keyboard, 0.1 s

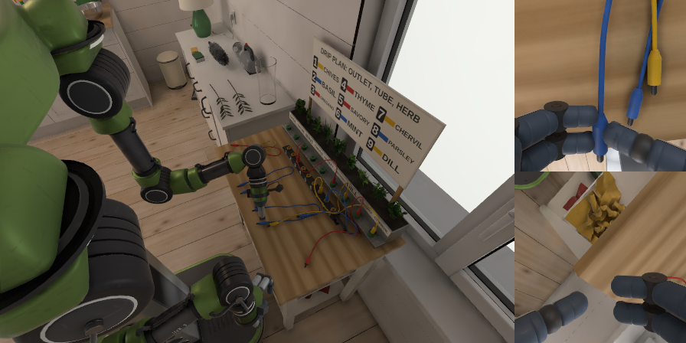R -42 767 177, 33 87 37, 20 -45 87, 18, tips 0 -18 129, 12 17 130, -12 17 131. L -60 806 482, -4 100 -1, 14 0 -99, 4, tips 0 11 126, 12 -10 130, -12 -10 130. Base. Camera 1608, -7 77 64, 100 9 0

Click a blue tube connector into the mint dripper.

L> d2 r21 w6 i1 e1 l5 x4
